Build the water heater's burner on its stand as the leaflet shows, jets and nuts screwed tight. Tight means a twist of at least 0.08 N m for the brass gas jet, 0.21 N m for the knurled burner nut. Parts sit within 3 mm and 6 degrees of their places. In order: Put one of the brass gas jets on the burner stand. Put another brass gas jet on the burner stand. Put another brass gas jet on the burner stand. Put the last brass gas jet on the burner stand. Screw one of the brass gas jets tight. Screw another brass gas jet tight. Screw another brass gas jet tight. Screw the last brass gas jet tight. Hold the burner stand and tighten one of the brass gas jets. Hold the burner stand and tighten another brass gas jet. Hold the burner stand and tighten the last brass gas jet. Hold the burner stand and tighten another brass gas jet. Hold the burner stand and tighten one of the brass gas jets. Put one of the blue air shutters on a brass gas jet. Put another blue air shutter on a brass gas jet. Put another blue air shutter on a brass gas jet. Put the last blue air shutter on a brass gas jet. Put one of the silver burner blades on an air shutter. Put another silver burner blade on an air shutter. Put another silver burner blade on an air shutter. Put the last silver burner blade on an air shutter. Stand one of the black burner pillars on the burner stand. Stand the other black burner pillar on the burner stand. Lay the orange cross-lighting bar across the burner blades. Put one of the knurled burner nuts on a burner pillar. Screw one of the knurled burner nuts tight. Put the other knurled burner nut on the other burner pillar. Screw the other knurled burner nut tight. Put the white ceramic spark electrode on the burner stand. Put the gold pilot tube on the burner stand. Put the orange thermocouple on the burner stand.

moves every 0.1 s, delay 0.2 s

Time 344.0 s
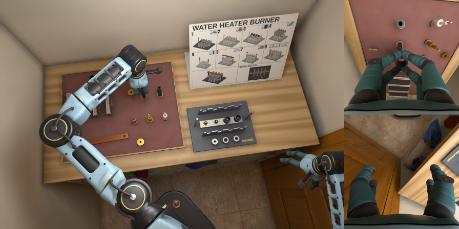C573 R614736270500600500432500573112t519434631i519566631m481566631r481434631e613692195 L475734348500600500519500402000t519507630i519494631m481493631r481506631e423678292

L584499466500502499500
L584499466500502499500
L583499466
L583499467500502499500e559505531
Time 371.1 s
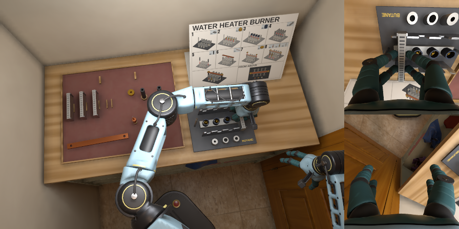C573 R615736270500600500431500573112t519434631i519566631m481566631r481434631e613692194 L567745325501600501401501485013t518515630i519485631m481485630r481515630e491689311

Lt500502500i500498500m500499500r500501500
Li500497500m500498500r500502500
Lt500503501m500497501r500503501
Li500498500
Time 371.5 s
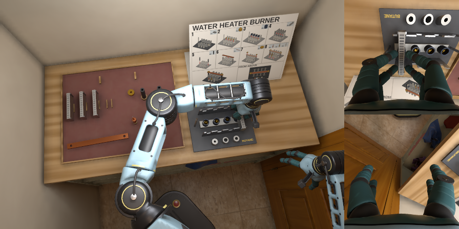C573 R615736270500600500432500573112t519434631i519566631m481566631r481434631e613692194 L567740325501600501401501485015t518515630i519484631m481484630r481516630e491687312

Lt500502501
L498498500t500504500i500496500m500497500r500504500
L488486501m500497500r500503500
L473474503t500502500
L451472505
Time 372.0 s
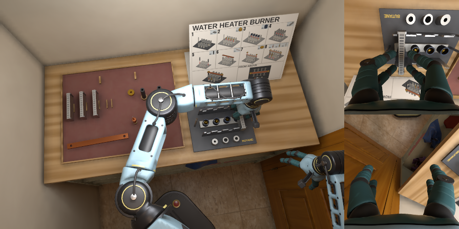C573 R615737270500600500432500573112t519434631i519566631m481566631r481434631e613692194 L567739326501600501401501485024t518520631i519480631m481480631r481520631e491686312

L431479508e436489508
L418489510
L412498510499500501500
L411504510
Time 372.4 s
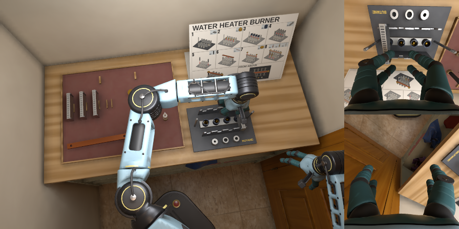C573 R615737270500600500431500573112t519434631i519566631m481566631r481434631e613692194 L552731327502600502401502485026t518521631i519479631m481479631r481521631e479684314

L411508510
L412509510
L411510509
L412510509499501502500
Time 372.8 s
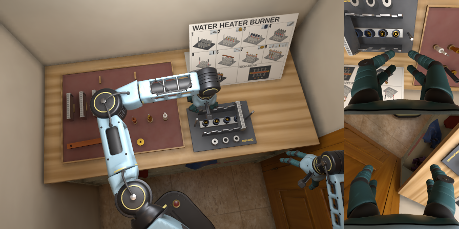C573 R615736270500600500431500573112t519434631i519566631m481566631r481434631e613693195 L520733331502600501401502485026t518521631i519479631m481479631r481521631e446682308

L411511510
L412511510
L411511510
L411510509
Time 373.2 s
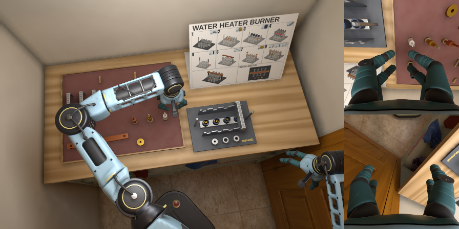C573 R614736270500600500431500573112t519434631i519566631m481566631r481434631e613693195 L495735334501600501401502486026t518521631i519479631m481479631r481521631e430680298

L412510509
L413510509e474493458
L413510510
L412511510
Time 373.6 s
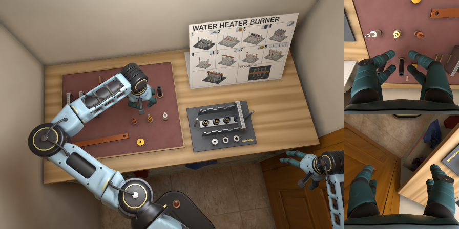C573 R614736270500600500431500573112t519434631i519566631m481566631r481434631e613693195 L467739337501600500401501486026t518521631i519479631m481479631r481521631e416675282

L413512510500500501500
L417514509
L424515508
L437517506500500502500
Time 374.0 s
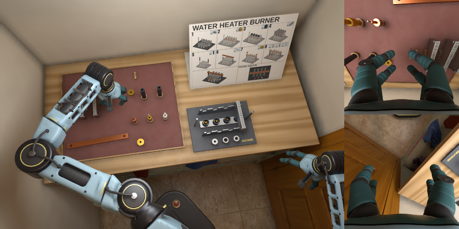C573 R614736270500600500431500573112t519434631i519566631m481566631r481434631e613692194 L435743340502600500401502486026t518521631i519479631m481479631r481521631e410673270

L453517505
L472513503
L487508501
hold
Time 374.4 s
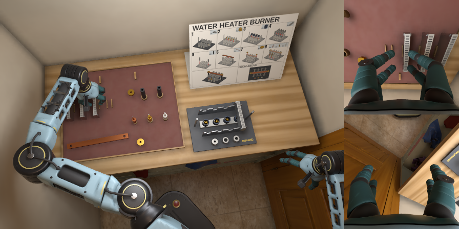C573 R614736270500600500431500573112t519434631i519566631m481566631r481434631e613692194 L418748342501600499401501486026t518521631i519479631m481479631r481521631e409674269

hold
hold
hold
hold
L501500499
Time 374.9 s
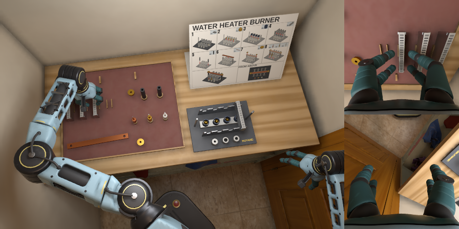C573 R614736270500600500431500573112t519434631i519566631m481566631r481434631e613692195 L417749342500600500401500486026t518521631i519479631m481479631r481521631e409674269

hold
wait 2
L500512500
L499522501501501500500
L499529501
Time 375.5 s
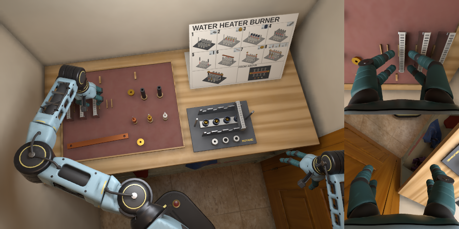C573 R614736270500600500431500573112t519434631i519566631m481566631r481434631e613692195 L417749342500600500401500486026t518521631i519479631m481479631r481521631e409674269

L500526500e502508507
L500518499e501507504
hold
hold
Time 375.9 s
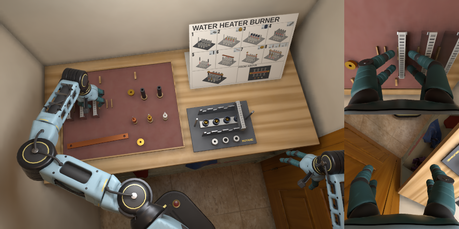C573 R614736270500600500431500573112t519434631i519566631m481566631r481434631e613692195 L417757343500600500401500487026t518521631i519479631m481479631r481521631e410676271

Lt500496500i500505500m500505500r500495500
Li500509500
Lt500495500i500504500m500505500r500495500
Lt500496500i500504500m500505500r500495500
